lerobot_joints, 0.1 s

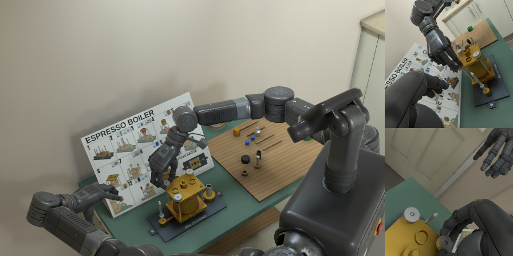R joints 79 27 -78 78 97 -58 -33, 542 -30 156, 1 3 -100, 24 97 3, 16, tips 14 31 124, 24 62 125, 7 63 125, -10 40 61, -21 39 55. L joints 78 22 -45 31 103 -98 -88, 596 195 208, -4 -28 -96, 10 95 -28, 96, tips 15 12 123, 21 -106 124, 4 -106 125, -13 -107 122, -28 -104 102. Torso joints 291. Base. Camera -146 727 1281, 45 -60 -66, -83 -56 -6
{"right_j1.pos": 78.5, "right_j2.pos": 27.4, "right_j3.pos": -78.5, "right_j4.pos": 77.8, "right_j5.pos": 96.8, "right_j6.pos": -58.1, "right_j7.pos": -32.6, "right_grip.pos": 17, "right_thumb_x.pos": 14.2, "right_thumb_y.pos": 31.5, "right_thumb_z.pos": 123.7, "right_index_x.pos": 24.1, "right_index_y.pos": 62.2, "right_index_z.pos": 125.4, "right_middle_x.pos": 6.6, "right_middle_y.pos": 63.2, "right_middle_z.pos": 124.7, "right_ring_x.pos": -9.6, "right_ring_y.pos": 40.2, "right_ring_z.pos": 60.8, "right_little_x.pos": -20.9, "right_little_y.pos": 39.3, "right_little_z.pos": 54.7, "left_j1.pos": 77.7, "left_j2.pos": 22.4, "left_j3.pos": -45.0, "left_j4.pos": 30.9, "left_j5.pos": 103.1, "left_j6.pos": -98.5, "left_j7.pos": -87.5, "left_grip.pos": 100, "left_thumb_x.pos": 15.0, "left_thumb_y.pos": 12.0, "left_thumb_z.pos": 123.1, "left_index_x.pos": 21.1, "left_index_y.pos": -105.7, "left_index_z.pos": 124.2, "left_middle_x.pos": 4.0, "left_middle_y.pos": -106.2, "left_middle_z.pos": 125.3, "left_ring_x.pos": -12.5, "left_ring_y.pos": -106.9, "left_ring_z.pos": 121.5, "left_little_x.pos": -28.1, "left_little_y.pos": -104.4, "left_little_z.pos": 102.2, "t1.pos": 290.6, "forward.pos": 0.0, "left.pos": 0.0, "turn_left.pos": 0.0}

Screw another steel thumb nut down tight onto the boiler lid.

{"right_j1.pos": 80.6, "right_j2.pos": 30.7, "right_j3.pos": -83.5, "right_j4.pos": 88.4, "right_j5.pos": 78.5, "right_j6.pos": -51.3, "right_j7.pos": 2.2, "right_grip.pos": 1, "right_thumb_x.pos": 16.7, "right_thumb_y.pos": 46.6, "right_thumb_z.pos": 118.8, "right_index_x.pos": 22.2, "right_index_y.pos": 52.5, "right_index_z.pos": 122.5, "right_middle_x.pos": 6.3, "right_middle_y.pos": 55.6, "right_middle_z.pos": 121.6, "right_ring_x.pos": -9.6, "right_ring_y.pos": 40.3, "right_ring_z.pos": 58.6, "right_little_x.pos": -20.7, "right_little_y.pos": 39.5, "right_little_z.pos": 53.3, "left_j1.pos": 77.8, "left_j2.pos": 22.3, "left_j3.pos": -45.0, "left_j4.pos": 30.8, "left_j5.pos": 103.1, "left_j6.pos": -98.5, "left_j7.pos": -87.6, "left_grip.pos": 100, "left_thumb_x.pos": 15.0, "left_thumb_y.pos": 12.0, "left_thumb_z.pos": 123.1, "left_index_x.pos": 21.1, "left_index_y.pos": -105.7, "left_index_z.pos": 124.2, "left_middle_x.pos": 4.0, "left_middle_y.pos": -106.2, "left_middle_z.pos": 125.3, "left_ring_x.pos": -12.5, "left_ring_y.pos": -106.9, "left_ring_z.pos": 121.5, "left_little_x.pos": -28.1, "left_little_y.pos": -104.4, "left_little_z.pos": 102.2, "t1.pos": 290.5, "forward.pos": 0.0, "left.pos": 0.1, "turn_left.pos": 0.0}
